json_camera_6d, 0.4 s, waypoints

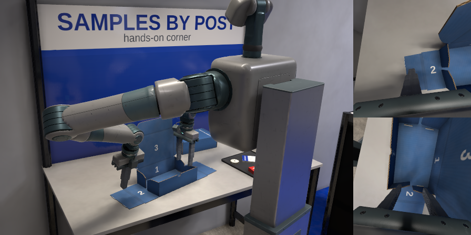R 38 213 1675, -5 94 32, -67 -27 69, 71. L -226 290 1448, -21 86 47, 73 -18 66, 0. Base. Camera 1589, 3 -95 -30
{"right": {"position": [0.038, 0.213, 1.675], "rotation": [-0.739, 0.183, -0.648, -0.672, -0.272, 0.689], "gripper": 0.071}, "left": {"position": [-0.226, 0.290, 1.448], "rotation": [-0.649, -0.479, 0.590, 0.732, -0.183, 0.656], "gripper": 0.000}, "base": [0.000, 0.000, 0.000]}

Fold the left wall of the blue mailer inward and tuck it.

{"right": {"position": [0.040, 0.225, 1.678], "rotation": [-0.740, 0.180, -0.648, -0.671, -0.268, 0.691], "gripper": 0.072}, "left": {"position": [-0.260, 0.329, 1.422], "rotation": [-0.678, -0.253, 0.690, 0.734, -0.186, 0.653], "gripper": 0.000}, "base": [0.000, 0.000, 0.000]}
